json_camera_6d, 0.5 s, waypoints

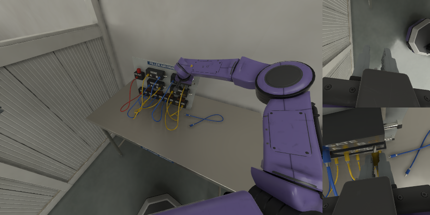R 155 -139 709, 23 25 94, 90 31 -31, 13. L -649 10 421, 15 51 85, 83 40 -39, 25. Base. Head -11 46. Camera 692, 0 -70 -72
{"right": {"position": [0.155, -0.139, 0.709], "rotation": [0.366, -0.918, 0.151, 0.901, 0.309, -0.305], "gripper": 0.013}, "left": {"position": [-0.649, 0.010, 0.421], "rotation": [0.538, -0.764, 0.357, 0.829, 0.402, -0.389], "gripper": 0.025}, "base": [0.000, 0.000, 0.000], "head": [-0.194, 0.801]}

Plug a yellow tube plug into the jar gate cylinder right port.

{"right": {"position": [0.161, -0.148, 0.718], "rotation": [0.366, -0.920, 0.143, 0.901, 0.311, -0.303], "gripper": 0.000}, "left": {"position": [-0.648, 0.010, 0.421], "rotation": [0.538, -0.764, 0.357, 0.829, 0.402, -0.389], "gripper": 0.025}, "base": [0.000, 0.000, 0.000], "head": [-0.193, 0.801]}
